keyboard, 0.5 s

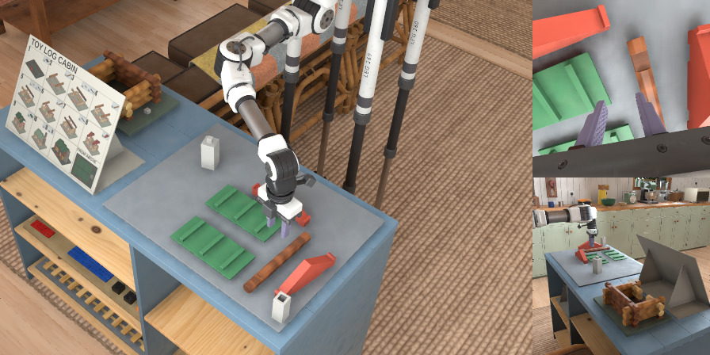R 93 1280 1128, 2 100 2, 69 0 -72, 40. Base. Camera 1360, 3 70 71, 100 -5 0

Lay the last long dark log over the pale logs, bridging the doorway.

> d20 f13 s28 q4
